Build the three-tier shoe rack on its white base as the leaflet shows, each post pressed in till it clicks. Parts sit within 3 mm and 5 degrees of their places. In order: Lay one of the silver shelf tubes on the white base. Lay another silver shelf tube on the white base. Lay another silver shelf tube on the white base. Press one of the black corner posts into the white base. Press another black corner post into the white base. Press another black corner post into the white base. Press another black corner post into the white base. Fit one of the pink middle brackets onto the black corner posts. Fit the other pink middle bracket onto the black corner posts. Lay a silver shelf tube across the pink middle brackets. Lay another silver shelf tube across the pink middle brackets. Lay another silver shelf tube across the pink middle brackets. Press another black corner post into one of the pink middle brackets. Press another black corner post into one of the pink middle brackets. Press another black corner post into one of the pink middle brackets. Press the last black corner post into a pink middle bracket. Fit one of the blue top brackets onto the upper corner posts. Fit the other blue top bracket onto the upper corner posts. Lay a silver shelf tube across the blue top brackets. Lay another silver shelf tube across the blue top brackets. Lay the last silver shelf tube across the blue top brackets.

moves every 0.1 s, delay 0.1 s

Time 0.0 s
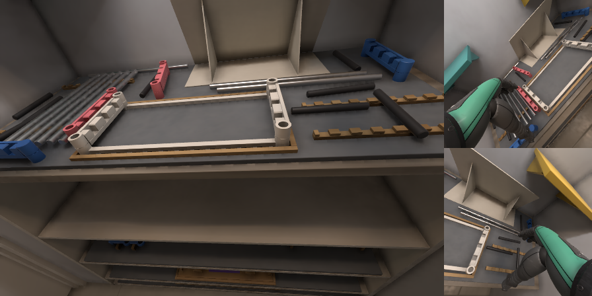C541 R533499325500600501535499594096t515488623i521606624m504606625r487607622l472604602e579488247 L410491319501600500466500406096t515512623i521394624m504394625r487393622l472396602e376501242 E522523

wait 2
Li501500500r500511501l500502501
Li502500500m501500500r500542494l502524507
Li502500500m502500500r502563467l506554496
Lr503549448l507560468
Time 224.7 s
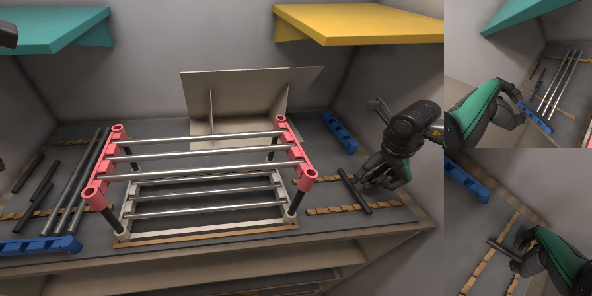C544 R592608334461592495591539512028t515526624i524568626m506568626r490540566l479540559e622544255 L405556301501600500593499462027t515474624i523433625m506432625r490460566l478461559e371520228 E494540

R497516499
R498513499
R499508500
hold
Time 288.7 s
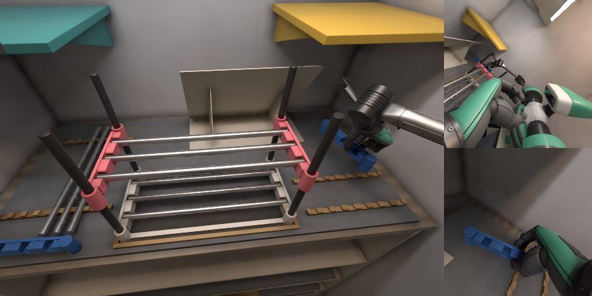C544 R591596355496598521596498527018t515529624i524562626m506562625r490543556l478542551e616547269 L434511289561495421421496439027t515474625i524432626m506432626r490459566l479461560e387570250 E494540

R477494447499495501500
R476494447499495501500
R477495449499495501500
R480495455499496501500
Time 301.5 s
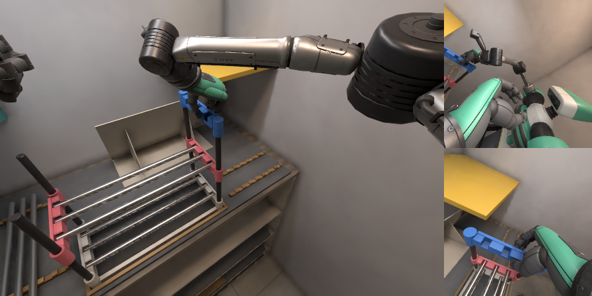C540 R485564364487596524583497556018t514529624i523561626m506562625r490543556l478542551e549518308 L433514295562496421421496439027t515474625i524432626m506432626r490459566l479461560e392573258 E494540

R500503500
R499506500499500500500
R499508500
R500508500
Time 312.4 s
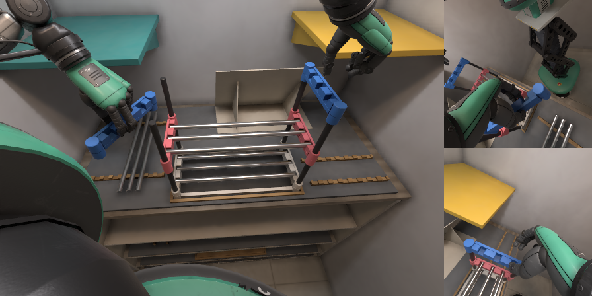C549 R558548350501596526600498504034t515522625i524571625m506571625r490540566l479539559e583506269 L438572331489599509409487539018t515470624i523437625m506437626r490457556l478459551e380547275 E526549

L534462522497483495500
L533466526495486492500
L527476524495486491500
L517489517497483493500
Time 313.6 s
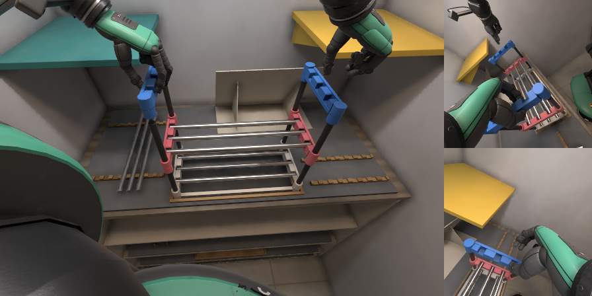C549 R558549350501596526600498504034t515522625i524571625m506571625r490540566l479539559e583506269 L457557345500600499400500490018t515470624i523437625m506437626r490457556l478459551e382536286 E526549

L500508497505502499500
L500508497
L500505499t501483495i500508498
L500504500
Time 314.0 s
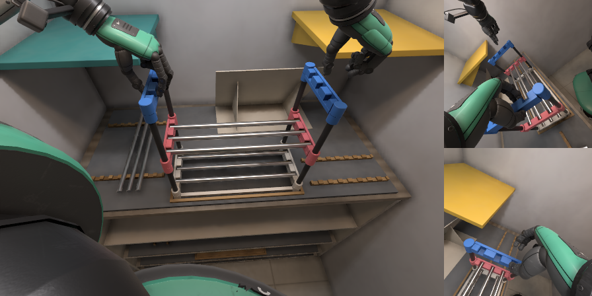C549 R558548350501596526600498504034t515522625i524571625m506571625r490540566l479539559e583506269 L457559344501600504400502492018t515470624i523437625m506437626r490457556l478459551e382539284 E526549

L500504500
L500504500
L500504499e499500498
Le498498497
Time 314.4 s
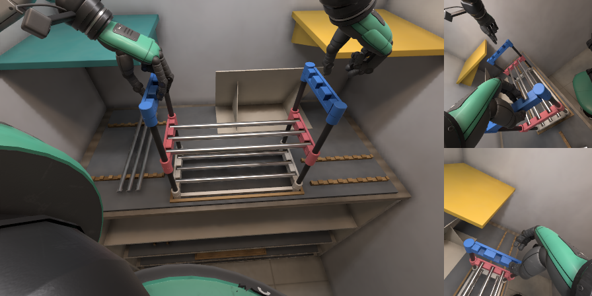C549 R558549350501596526600498504034t515522625i524571625m506571625r490540566l479539559e583506269 L457561344501600504400502492018t515470624i524437625m506437626r490457556l478459551e382540283 E526549

hold
hold
hold
L500499500
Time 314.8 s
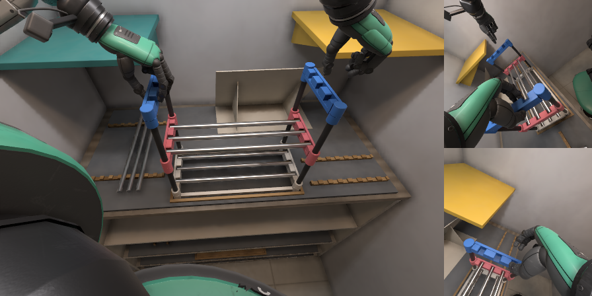C549 R558548350501596526600498504034t515522625i524571625m506571625r490540566l479539559e583506269 L457562344501600504400502492018t515470624i524437625m506437626r490457556l478459551e381539283 E526549

L500498500
L500497500
L500497499501499499500
hold
hold
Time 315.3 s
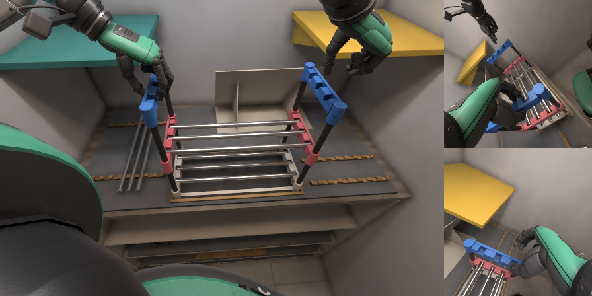C549 R558549350501596526600498504034t515522625i524571625m506571625r490540566l479539559e583506269 L457561344501600504400502492018t515470624i524437625m506437626r490457556l478459551e381539283 E526549

hold
L500499500501499500500
L500499500502499500500
L500500500501499500500
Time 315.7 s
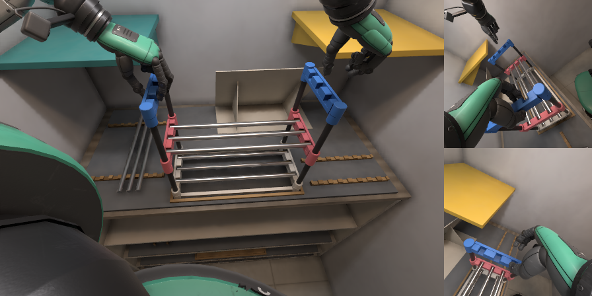C549 R558549350501596526600498504034t515522625i524571625m506571625r490540566l479539559e583506269 L457561344502600506400502490018t515470624i524437625m506437626r490457556l478459551e381540282 E526549

L500501500499499500500
L500502500497500500500
L500502501497500499500
hold
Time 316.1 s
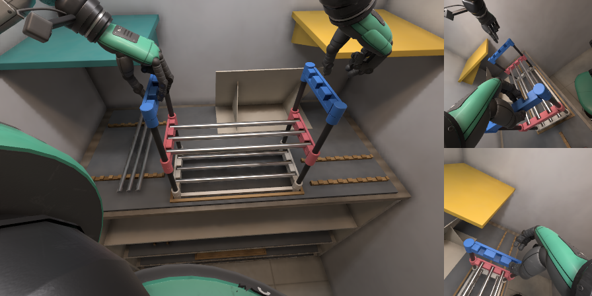C549 R558549350501596526600498504034t515522625i524571625m506571625r490540566l479539559e583506269 L457561344502600504401502490018t515470624i524437625m506437626r490457556l478459551e381540282 E526549

hold
hold
L500502499
L500505499
L500508499
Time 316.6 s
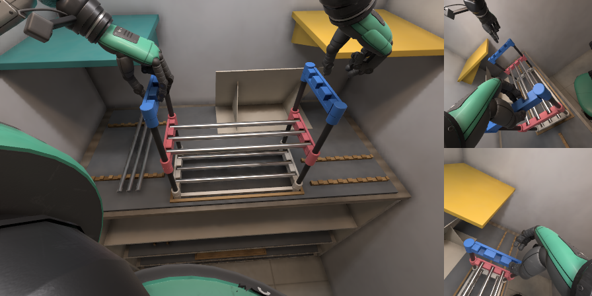C549 R558549350501596526600498504034t515522625i524571625m506571625r490540566l479539559e583506269 L457562344503600503401503490018t515470624i524437625m506437626r490457556l478459551e381540282 E526549

L500508500
L500507500
L500504500
L500502499
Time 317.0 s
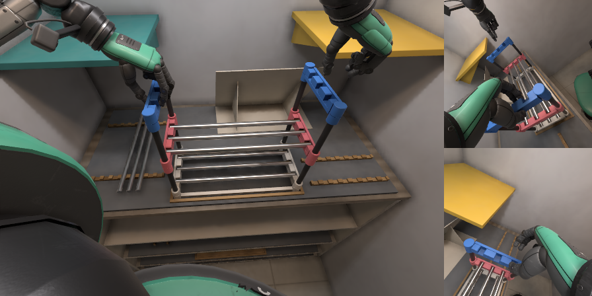C549 R558549350501596526600498504034t515522625i524571625m506571625r490540566l479539559e583506269 L457565344503600503401503489018t515470624i524437625m506437626r490457556l478459551e381541281 E526549

hold
hold
hold
R507492488t500501500i500499500m500499500e508488490 Lt501491498i499504499m500505498
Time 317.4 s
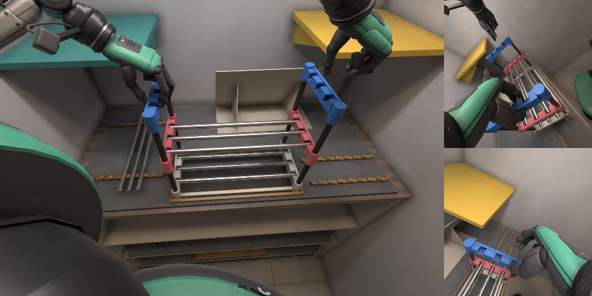C549 R558549350501596526600498504034t515522625i524571625m506571625r490540566l479539559e583506269 L457566344503600503401503489018t515470624i524437625m506437626r490457556l478459551e381541281 E526549

R514484474t501506499i499498500m500497499e516475478 Lt500501500i500501500m500501500
R521479460500500499500t500503500m500497500e522464464 Li500499500m500499500
R524481454t500503500m500498500e525468459 L500497499t500501500i500498500m500498500
R523485457t501509498i500496499m500496499r500500498l500500498e524477460 L500485499500500501500t500501500i500497500m500497500
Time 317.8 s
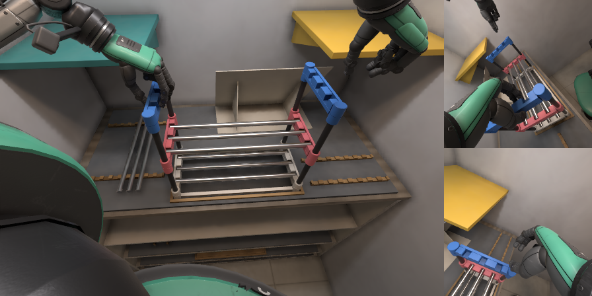C549 R564543339502596527600497504028t515526624i523569625m506568625r490540566l479539559e589498261 L457565344503600503401503489021t515472624i524436626m506436626r490457556l478459551e381541281 E526549

R519491465t500501500i501500500m500499500r500500501l500500501e518482465 L500469499t500502500i500497500m500497500
R512496479t500498500i500499500m500501500r500500501l500500501e508489479 L500454500500500501500t500506500i500494500m500494500r500500503l500500502
Rt499495501l500500501e502495492 L496449502501499502500t500505500r500501504l500501503
L483461507505498502500i499497500r500502507l501502506
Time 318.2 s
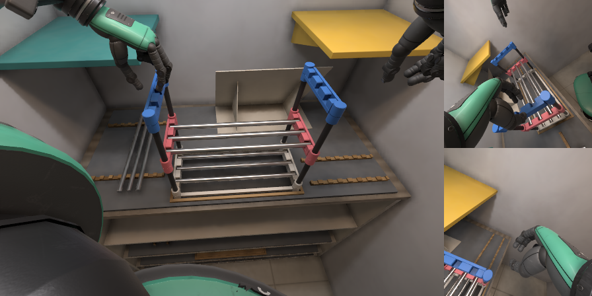C549 R571539327501596527600497505025t515527624i524568625m506567625r490540566l479539560e597490248 L456552344502600503401502490031t515476624i524430626m506430626r490458558l478459552e382538284 E526549

L468481513509497501500m500499499
L459507515511497500500r500500503l500500503
L459527512511497500500r500500502l500500502
L464542505507497501500r500500502l500500502e495533469
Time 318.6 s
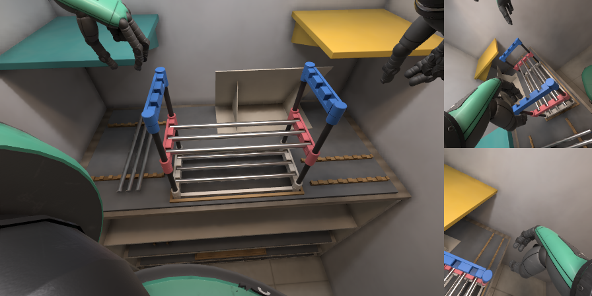C549 R571540327502597526600497504027t515526624i523567625m506568625r490540566l479539560e597490247 L444547349500599515401502486034t515478624i524429626m506428625r490459563l478460558e381540282 E526549

L470548498503498503500
L476550492499499504500r500500501
L481551488497499504500
L484552485495499504500
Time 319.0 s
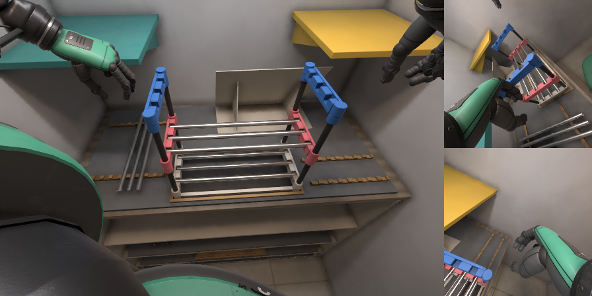C549 R571539327502596526600497504027t515526624i523567625m506568625r490540566l479539560e597490247 L432567348496598519401499483034t515478624i524429626m506428625r490459565l478461559e380553270 E526549

L486552482493500504500e501513474
L487552480492500504500e500508476
L488552479492500504500e501505480
L490552480491500505500e501506483
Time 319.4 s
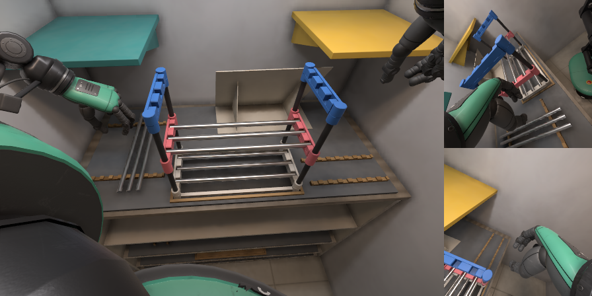C549 R571539327502596526600497504027t515526624i523567625m506568625r490540566l479539560e597490247 L426588340491599509402492483034t515478624i524429626m506428625r490459565l478461559e381559260 E526549

L491552483491500505500e505512489
L492554488491500505500e505511497
L493555496492501506500
L496553509493501507500
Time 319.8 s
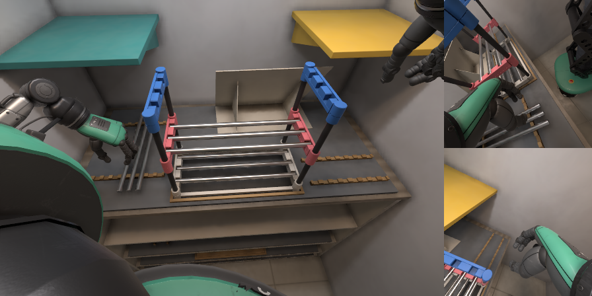C549 R571539327502596526600497504027t515526624i523567625m506568625r490540566l479539560e597490247 L422610333484599496403484485034t515478624i524429626m506428625r490459565l478461559e383563255 E526549

L499549522495502508500
L503537536497502508500
L506525546500502507500
L507513549502501506500
